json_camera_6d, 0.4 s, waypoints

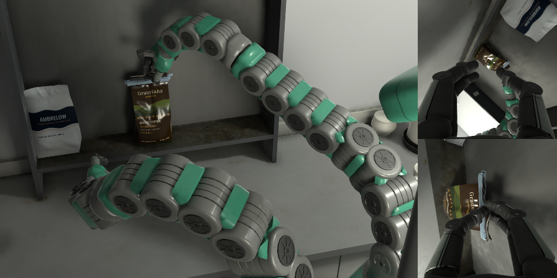R -184 -203 1933, -43 37 83, -20 -93 31, 0, tips 0 -7 146, 12 5 148, -12 5 148. L -263 82 1663, 2 -23 97, -57 -80 -18, 30, tips 0 24 145, 12 -23 147, -12 -22 146. Camera 1312, -1 -82 -58
{"right": {"position": [-0.184, -0.203, 1.933], "rotation": [-0.880, 0.037, -0.474, -0.204, -0.930, 0.305], "gripper": 0.000, "thumb": [0.000, -0.007, 0.146], "index": [0.012, 0.005, 0.148], "middle": [-0.012, 0.005, 0.148]}, "left": {"position": [-0.263, 0.082, 1.663], "rotation": [-0.822, 0.550, 0.149, -0.569, -0.802, -0.182], "gripper": 0.030, "thumb": [0.000, 0.024, 0.145], "index": [0.012, -0.023, 0.147], "middle": [-0.012, -0.022, 0.146]}}

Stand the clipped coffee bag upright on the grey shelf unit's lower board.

{"right": {"position": [-0.184, -0.203, 1.933], "rotation": [-0.879, 0.037, -0.476, -0.205, -0.930, 0.305], "gripper": 0.025, "thumb": [0.000, -0.023, 0.145], "index": [0.012, 0.022, 0.146], "middle": [-0.012, 0.022, 0.146]}, "left": {"position": [-0.263, 0.082, 1.663], "rotation": [-0.822, 0.549, 0.149, -0.569, -0.802, -0.182], "gripper": 0.030, "thumb": [0.000, 0.025, 0.145], "index": [0.012, -0.024, 0.147], "middle": [-0.012, -0.022, 0.146]}}
